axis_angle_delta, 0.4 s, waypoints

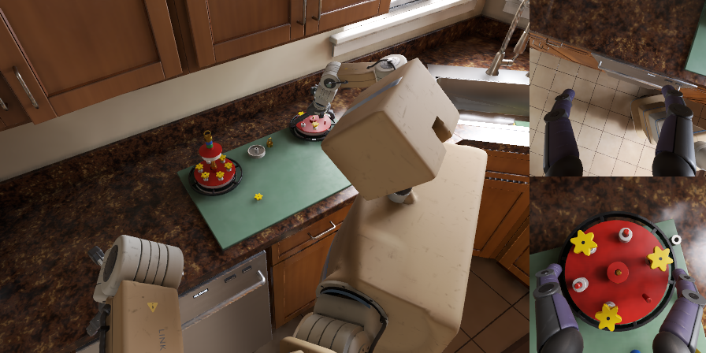R 442 -650 50, 32 -34 -88, -73 -68 0, 126, tips 0 -88 137, 0 88 138. L 407 349 295, 46 -8 -88, -17 -98 0, 126, tips 0 75 146, 0 -74 147. Base. Camera 4 473 917, 37 -61 -70, -87 -49 -4

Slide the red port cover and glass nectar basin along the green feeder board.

right position: 0.1 0.1 -0.3; rotation: 0.07 -0.91 0.42 0.2; thumb: 0.0 0.0 0.0; index: 0.0 0.1 -0.1
left position: 0.0 -0.1 -0.1; rotation: -0.62 0.70 0.35 0.3
base: 0.0 0.1 0.0
